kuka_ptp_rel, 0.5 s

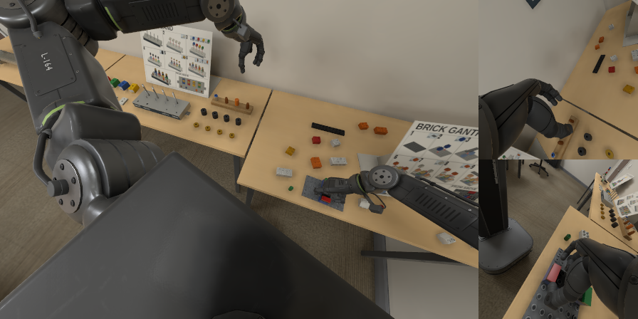R joints 77 39 -112 91 111 -50 -60, 426 -123 826, -11 -18 -98, -22 96 -16, 29, tips 13 10 91, 13 68 91, 6 36 59, -9 34 51, -18 34 46. L joints 129 73 -121 114 84 -60 33, 511 310 1125, 0 0 -100, -98 18 0, 45, tips 12 -10 104, 20 -68 105, 5 -68 105, -8 -34 55, -18 -33 50. Torso joints 765. Base. Camera 105 41 1417, 38 29 -88, 61 -79 0

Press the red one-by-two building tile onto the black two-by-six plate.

R: PTP_REL {A1 0.19, A2 0.30, A3 0.20, A4 0.52, A5 -0.20, A6 -0.05, A7 0.28}
R: GRIP(28.7)
R: SET_thumb({thumb_x 0.5, thumb_y 2.9, thumb_z 0.0})
R: SET_index({index_x 0.0, index_y -2.2, index_z 0.4})
R: SET_middle({middle_x 0.0, middle_y 0.0, middle_z 2.1})
R: SET_ring({ring_x 0.1, ring_y 0.3, ring_z 2.3})
R: SET_little({little_x 0.0, little_y -0.1, little_z 2.5})
L: GRIP(44.8)
